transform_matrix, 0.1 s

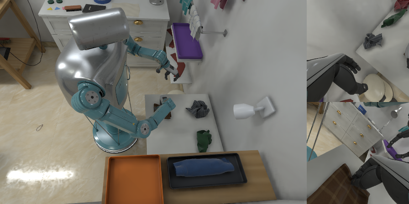R 395 83 17, 0 1 -100, -23 97 1, 0, tips 16 36 125, 21 49 125, 5 50 125. L 427 256 133, 0 0 -100, -100 -6 0, 45, tips 15 -17 124, 21 -77 126, 4 -77 125. Base. Camera 357 -536 1079, -2 51 -86, 98 17 8
right matrix: -0.972 -0.233 0.000 0.395 -0.233 0.972 0.009 0.083 -0.002 0.009 -1.000 0.017; gripper: 0.000; thumb: 0.016 0.036 0.125; index: 0.021 0.049 0.125; middle: 0.005 0.050 0.125
left matrix: 0.063 -0.998 0.003 0.427 -0.998 -0.063 -0.003 0.256 0.003 -0.003 -1.000 0.133; gripper: 0.045; thumb: 0.015 -0.017 0.124; index: 0.021 -0.077 0.126; middle: 0.004 -0.077 0.125
base: 0.000 0.000 0.000

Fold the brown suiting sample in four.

right matrix: -0.973 -0.232 0.000 0.396 -0.232 0.973 0.006 0.081 -0.001 0.006 -1.000 0.016; thumb: 0.017 0.056 0.118; index: 0.019 0.037 0.120; middle: 0.005 0.043 0.122
left thumb: 0.015 -0.016 0.124
